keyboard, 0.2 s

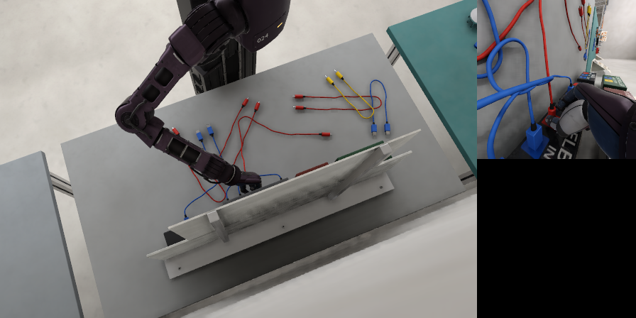R 33 1159 240, 29 70 -66, 83 16 53, 0, tips 18 32 102, 14 51 106, 5 38 53, -9 36 47, -19 36 43. Base. Camera 2058, -2 95 30, 100 2 0

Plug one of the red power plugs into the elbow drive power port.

> a1 w6 i1 e4 l3 thumb 0 0 1
